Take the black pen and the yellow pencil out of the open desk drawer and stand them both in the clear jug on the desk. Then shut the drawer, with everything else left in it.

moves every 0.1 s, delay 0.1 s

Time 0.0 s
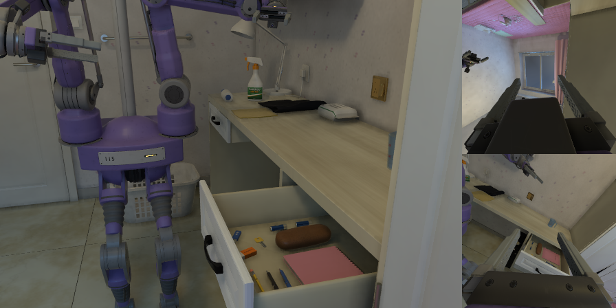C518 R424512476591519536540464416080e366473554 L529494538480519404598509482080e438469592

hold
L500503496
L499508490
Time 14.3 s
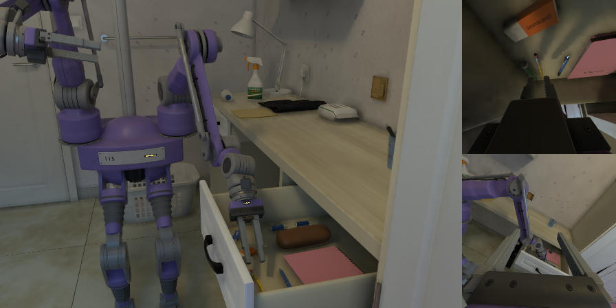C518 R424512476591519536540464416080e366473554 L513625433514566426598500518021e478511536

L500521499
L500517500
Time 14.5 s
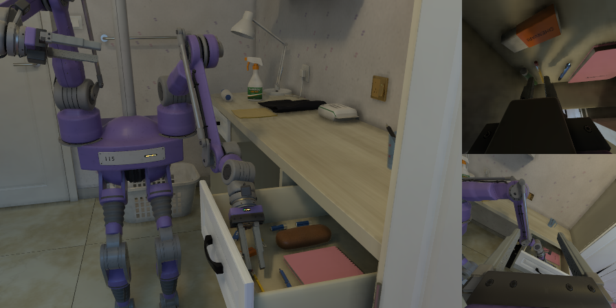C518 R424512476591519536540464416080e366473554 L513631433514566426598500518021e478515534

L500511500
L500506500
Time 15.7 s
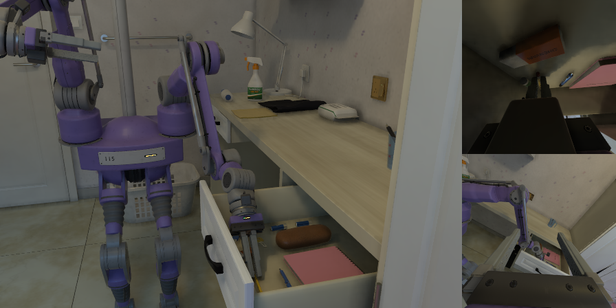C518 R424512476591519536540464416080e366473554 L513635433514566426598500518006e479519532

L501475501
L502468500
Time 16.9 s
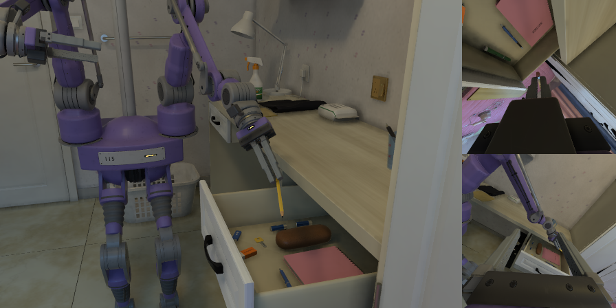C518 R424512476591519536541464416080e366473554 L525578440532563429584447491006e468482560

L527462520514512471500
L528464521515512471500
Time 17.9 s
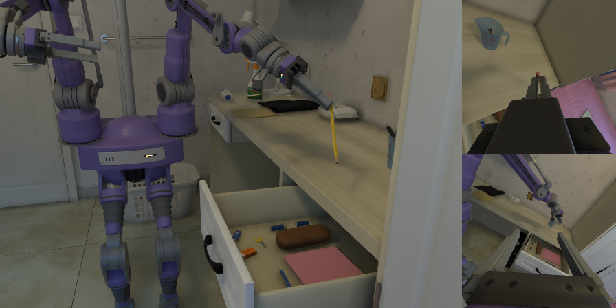C518 R424512476591519536540464416080e366473554 L560541467566555450486443419006e462472578

L537476531527509480500
L540474533527508482500
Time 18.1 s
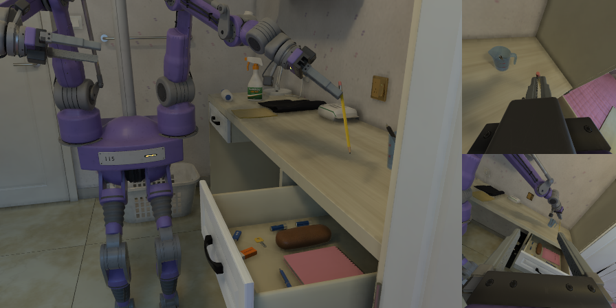C518 R424512476591519536540464416080e366473554 L567536474572554456472464411006e461472579

L542473534522506486500
L543474534516504490500
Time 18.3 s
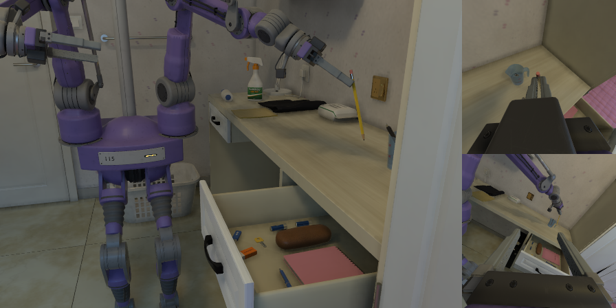C518 R424512476591519536540464416080e366473554 L576530481576553462463486408006e462472580

L541478532509503494500
L536484527504501497500
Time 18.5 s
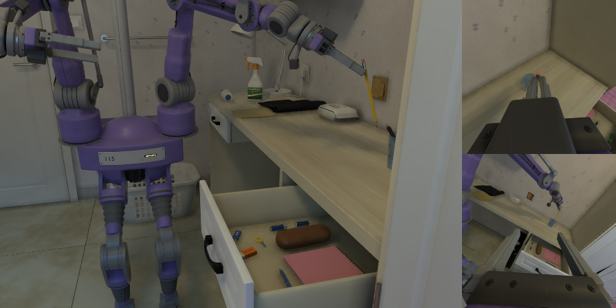C518 R424512476591519536540464416080e366473554 L586525488578552465460498408006e463472581

L527493518
L518501510
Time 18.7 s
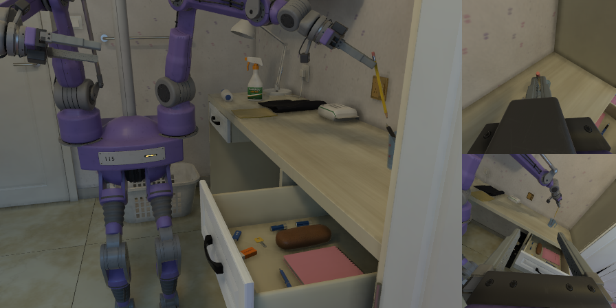C518 R424512476591519536540464416080e366473554 L592522493578552465460500409006e465472581

L509503504
hold
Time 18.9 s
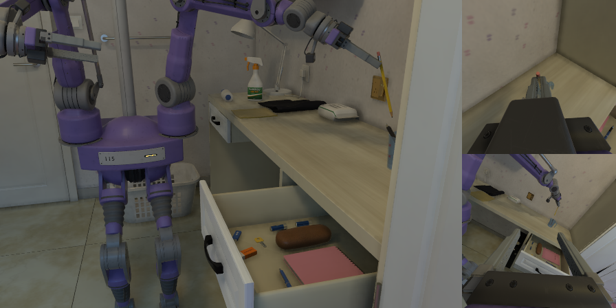C518 R424512476591519536540464416080e366473554 L597522495579551466460500408006e467473581

hold
L499500500
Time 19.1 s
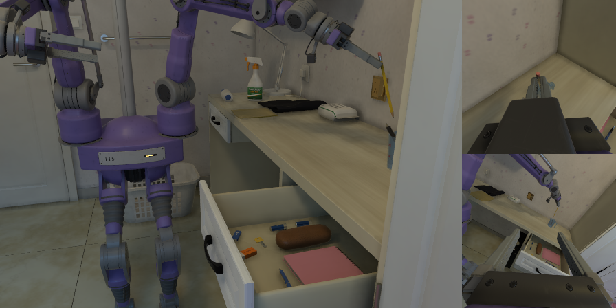C518 R424512476591519536540464416080e366473554 L597522496579551466460500408006e467473581

L500501500
L502507499
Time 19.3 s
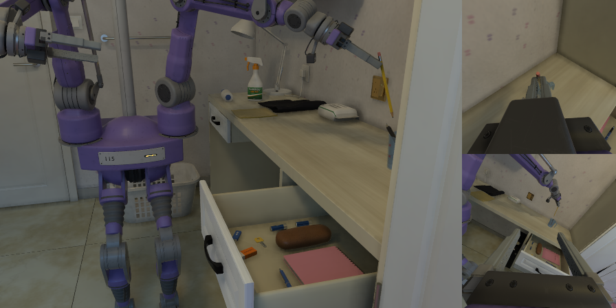C518 R424512476591519536540464416080e366473554 L597522496579551466460500408006e467473581

L505515498
L508525497
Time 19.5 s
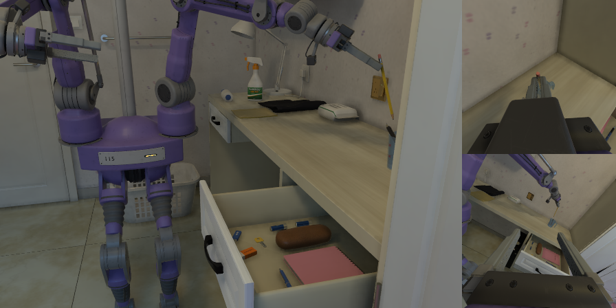C518 R424512476591519536540464416080e366473554 L597524495579551466460500408006e467473580

L510533496
L511537495
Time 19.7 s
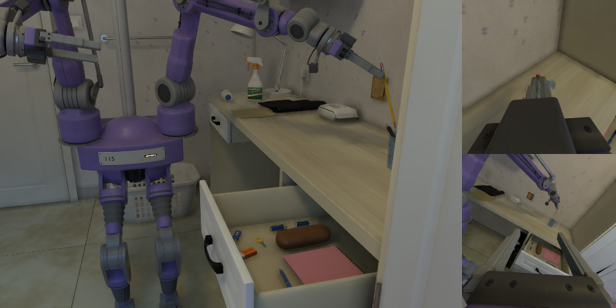C518 R424512476591519536540464416080e366473554 L599531495579551466460500408006e469474579

L511538495
L510537495
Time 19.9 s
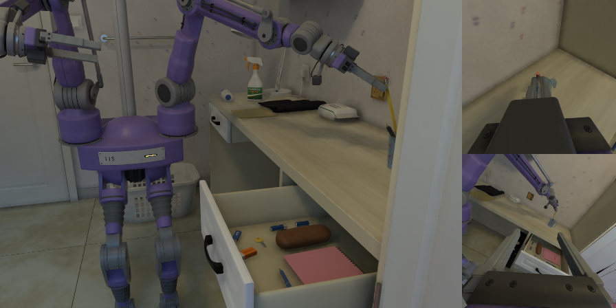C518 R424512476591519536540464416080e366473554 L601537494579551466460500408006e473476576

L510534495
L508526496
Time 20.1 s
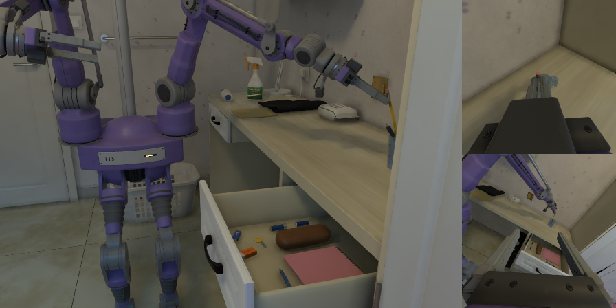C518 R424512476591519536540464416080e366473554 L604547492579551466460500408006e477478573

L505518498
L503513499
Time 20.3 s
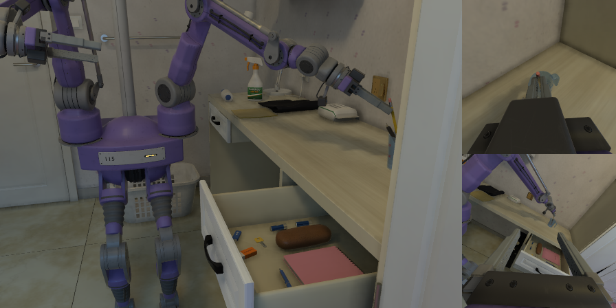C518 R424512476591519536540464416080e366473554 L606552492579551466460500408006e480481571

L503510499500500500524
L502506499
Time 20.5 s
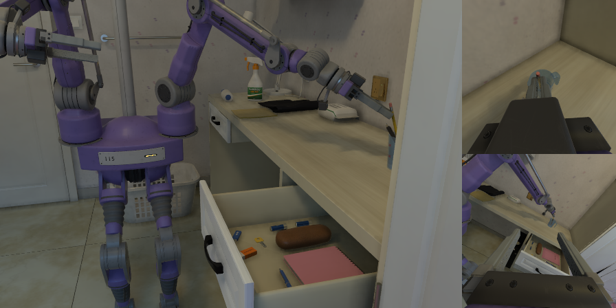C518 R424512476591519536540464416080e366473554 L606555491579551466460500408006e481482570

hold
hold
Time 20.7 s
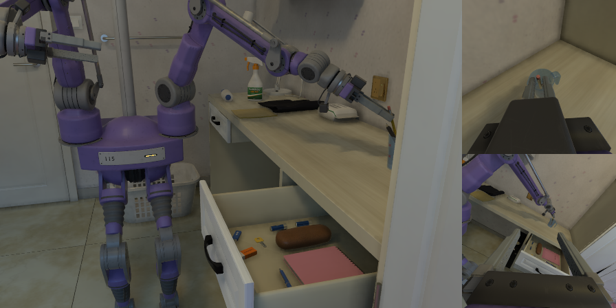C518 R424512476591519536540464416080e366473554 L607556491579551466460500408016e482482569

hold
hold
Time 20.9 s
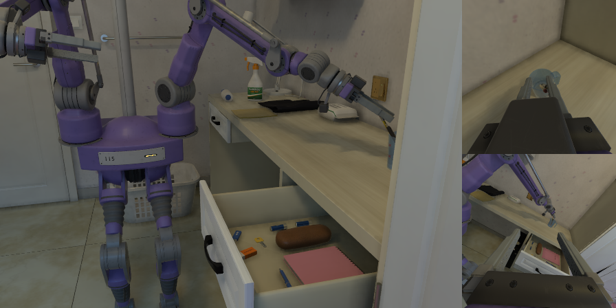C518 R424512476591519536540464416080e366473554 L607556491579551466460500408030e482482569

hold
hold
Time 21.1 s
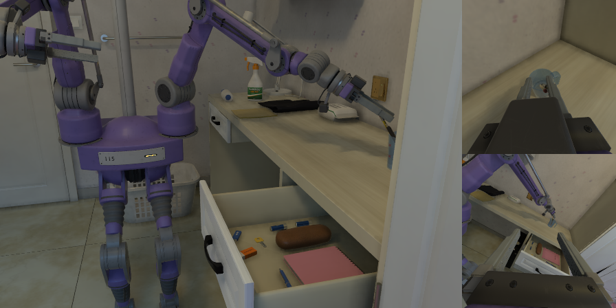C518 R424512476591519536540464416080e366473554 L607556491579551466460500408030e482482569

R504506497 L500492500
R508513493 L499484501
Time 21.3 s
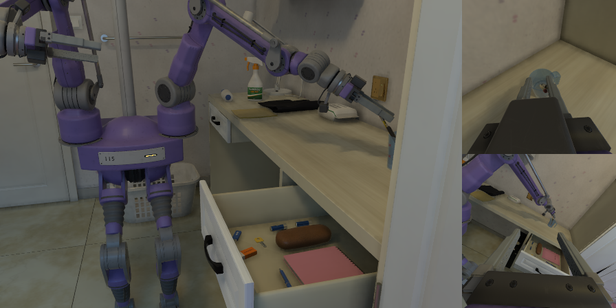C518 R424512476591519536540464416080e366473554 L607555491579551466460500408030e482482569

R513522488501502501500 L496476502
R518531483501505503460 L493470503500500500540
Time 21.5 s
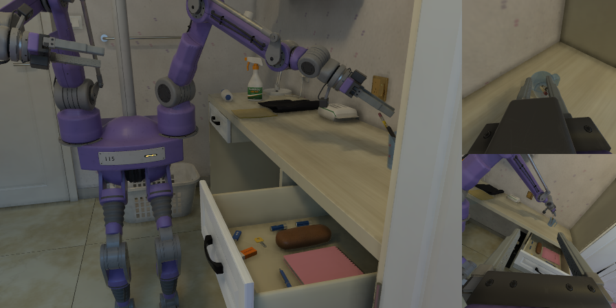C518 R427515474591519535540464416080e366473552 L606551491579551466460500408030e481481570

R523539479502508506460 L487466505
R527545475504512509460 L481466508
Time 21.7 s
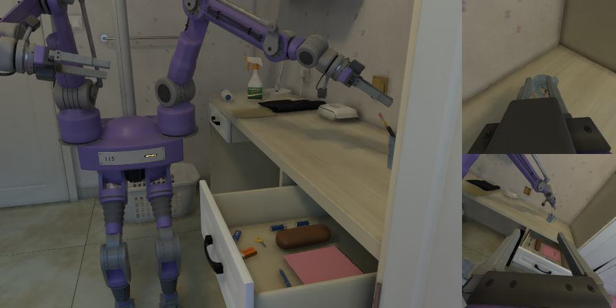C518 R431523470592522532537467414080e367475549 L604544492579552466460500408033e478479572

R528548473505515510500 L475470511
R528549472505517510460 L473475512
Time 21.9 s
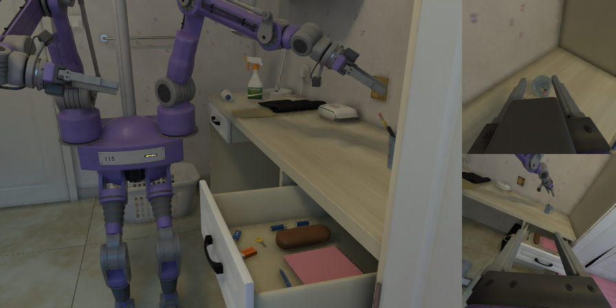C518 R436531466593525526533471410065e368477545 L601538494579552466460500408054e473476576

R527549472505517511460 L478482510
R527549473506518511464 L485489507
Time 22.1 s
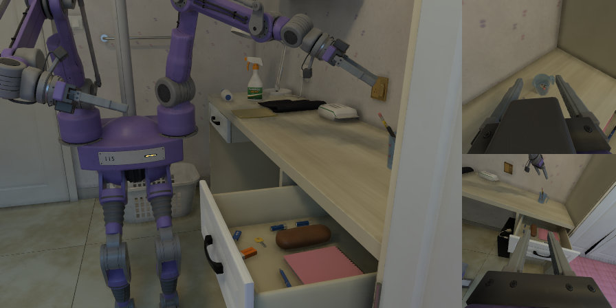C518 R444544458593533513521478405029e370479542 L593532497579551466460500408070e467473580

R528549472507518510500 L492495503
R527548472507518510500
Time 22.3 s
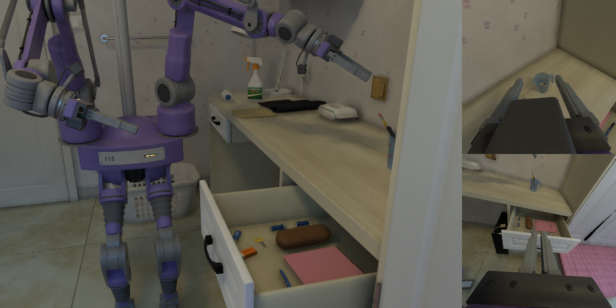C518 R449555452592540503510484402000e372481539 L591530498579551466460500408070e464472582

R527548473507519509500
R527548474508519509500
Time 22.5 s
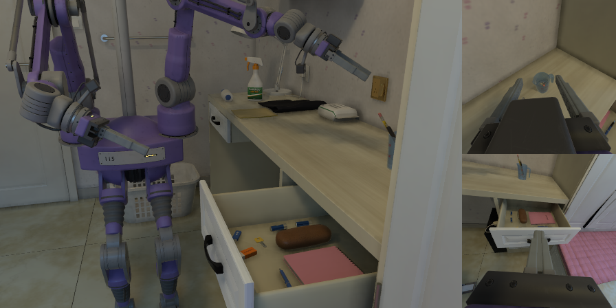C518 R456565446589546494498490401000e375484535 L590530498579551466460500408070e463471583

R528548477508517508500
R529548480506515506500
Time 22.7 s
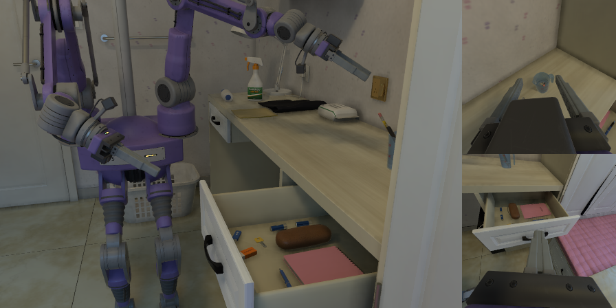C518 R462576440584552485485496401000e379488531 L591530498579551466460500408070e463471583

R531548484504511504500
R533546488502506503500
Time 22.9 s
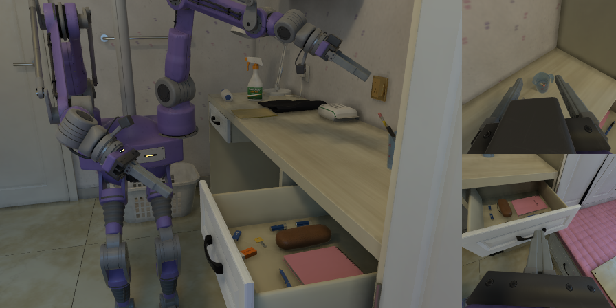C518 R468587436581555479475499403000e384493527 L591530498579551466460500408070e463471583

R531540493501503502500
R527533498
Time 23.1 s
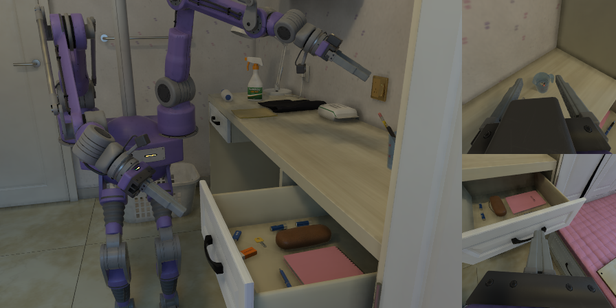C518 R476597434579557477472500404000e389500522 L591530498579551466460500408070e463471583

R520524501
R514515502
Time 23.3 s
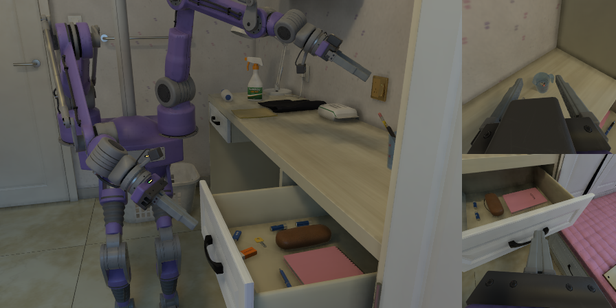C518 R480602434579557477472500404000e393506519 L591530498579551466460500408070e463471583

R507507502
R502502501
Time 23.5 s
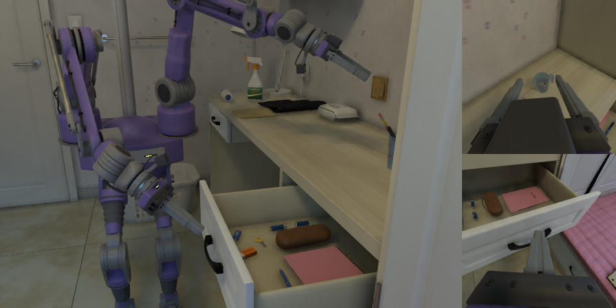C518 R483605434579557477472500404000e395509518 L591530498579551466460500408070e463471583

hold
hold
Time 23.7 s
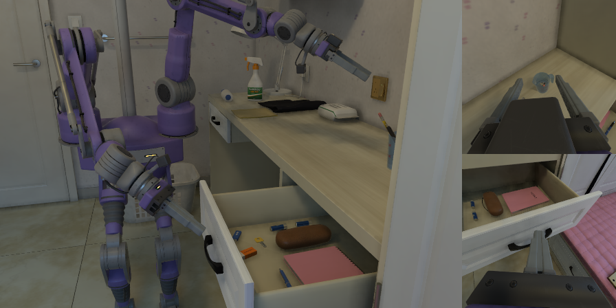C518 R484606434579557477471500404000e396509518 L591530498579551466460500408070e463471583

R505500501
R511500503
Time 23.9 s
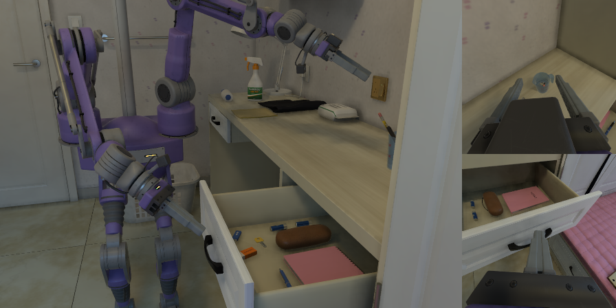C518 R484606434578557477471500404000e396509518 L591530498579551466460500408070e463471583

R515500504
R517500504
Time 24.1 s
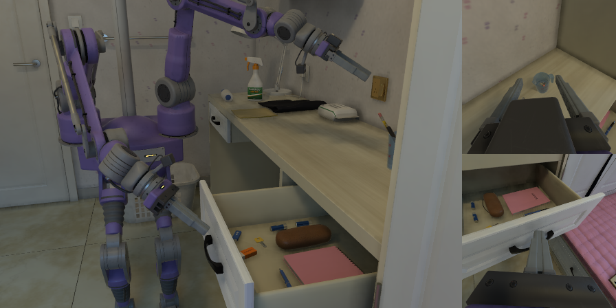C518 R487606435578557477472500404000e397510518 L591530498579551466460500408070e463471583

R521500505
R527500506
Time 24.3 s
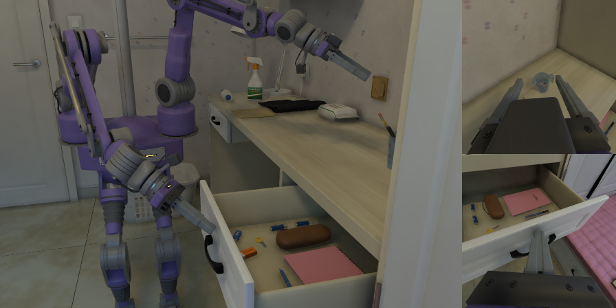C518 R490606436578558477471500404000e398510519 L590530498579551466460500408070e463471583

R535500508
R540500510
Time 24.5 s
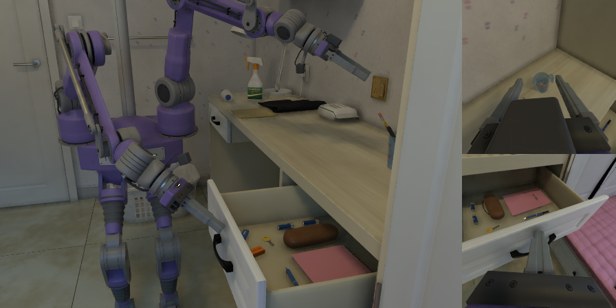C518 R497606438578558477471500404000e401511519 L590529498579551466460500408070e463471583

R542500510
R541500510
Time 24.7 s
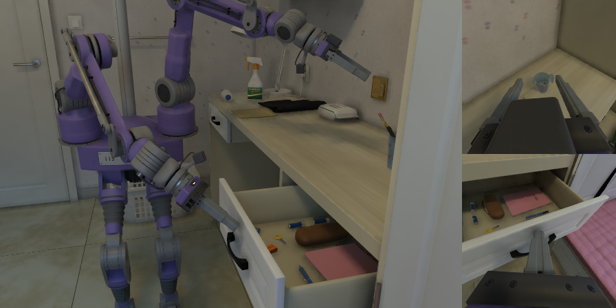C518 R505606440578558477471500404000e404513520 L590530498579551466460500408070e463471583

R541500510
R541499510
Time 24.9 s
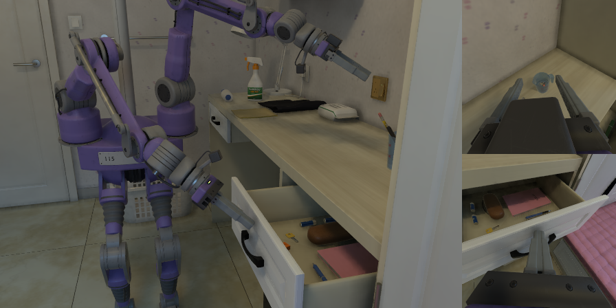C518 R514606442578558477471500404000e408516521 L590530498579551466460500408070e463471583

R541499510
R540500510
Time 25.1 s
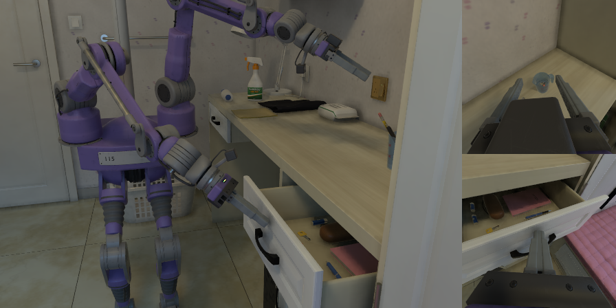C518 R523606444578558477471500404000e412519523 L590530498579551466460500408070e463471583

R540500510
R539500510
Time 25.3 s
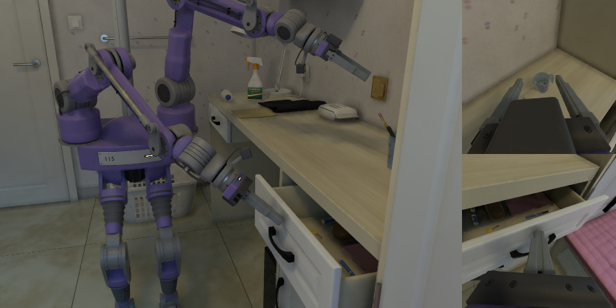C518 R529606445578558476471500404000e416523524 L590530498579551466460500408070e463471583

R535500509
R530500508
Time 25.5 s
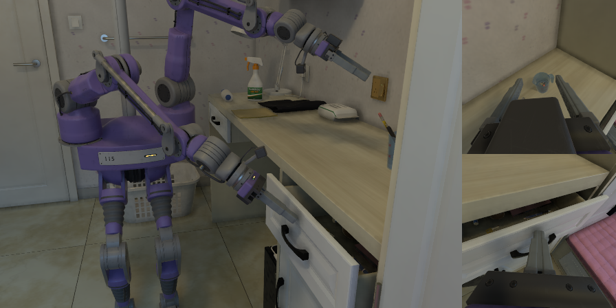C518 R540606448578558476471500404000e420528525 L590530498579551466460500408070e463471583

R523500506
R517500504
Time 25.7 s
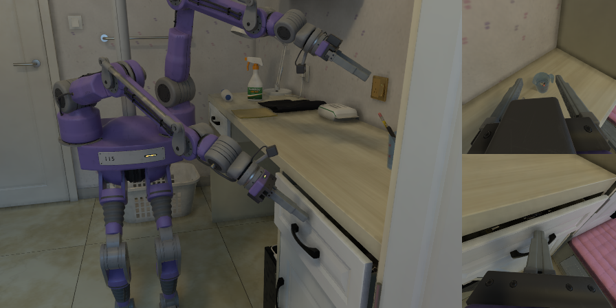C518 R546606449578558476471500404000e423532526 L590530498579551466460500408070e463471583

R512500503
R510500503
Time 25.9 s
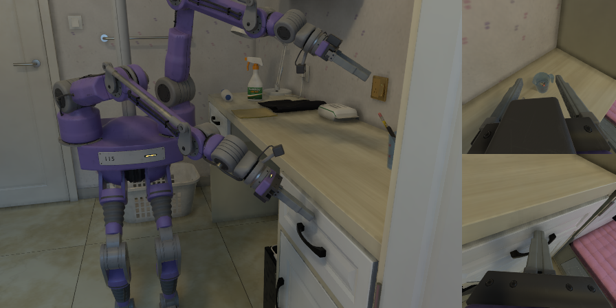C518 R549606450578558477471500404000e424535527 L590530498579551466460500408070e463471583

R506500502
R503500501
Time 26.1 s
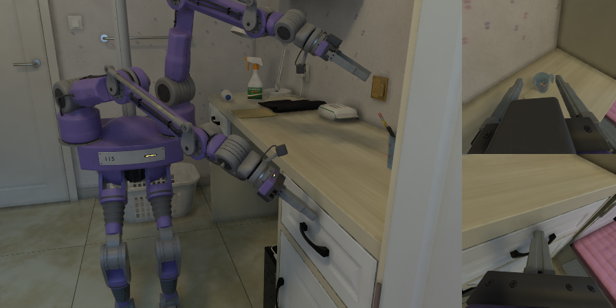C518 R550606450578558476471500404000e425537527 L590530498579551466460500408070e463471583

hold
hold
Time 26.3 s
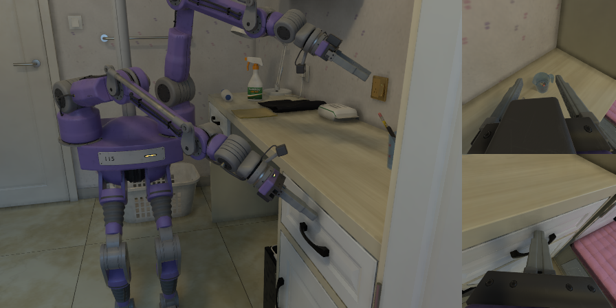C518 R550606450578558477471500404000e425537528 L590529498579551466460500408070e463471583

R496497501
R487493502500500499540
